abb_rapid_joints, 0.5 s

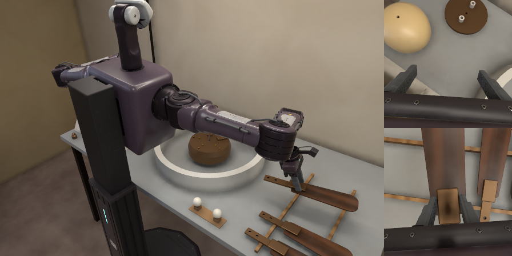R joints 95 84 -112 108 -75 -27 6, 399 -496 143, 12 -35 -93, -95 -30 -1, 39. L joints -56 69 58 138 -83 -36 -28, 362 433 236, 44 31 -84, 59 -81 1, 110. Torso joints 736. Base. Camera -466 -842 944, 58 62 -53, 71 -70 -4
T_ROB_R: MoveAbsJ [94.7,84.0,-112.3,107.8,-74.6,-26.7,5.9], vmax, fine, tool0;
T_ROB_R: g_MoveTo 39.4;
T_ROB_L: MoveAbsJ [-55.9,69.4,58.4,138.2,-83.4,-36.5,-28.5], vmax, fine, tool0;
T_ROB_L: g_MoveTo 110.0;
Set_torso [736.1];
Set_base [0.0,0.0,0.0];

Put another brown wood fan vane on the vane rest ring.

T_ROB_R: MoveAbsJ [97.0,80.7,-107.6,126.6,-78.1,-27.4,-7.1], vmax, fine, tool0;
T_ROB_R: g_MoveTo 29.5;
T_ROB_L: MoveAbsJ [-56.0,69.3,58.2,138.2,-83.1,-36.6,-28.7], vmax, fine, tool0;
Set_torso [737.0];
Set_base [0.1,0.0,0.0];
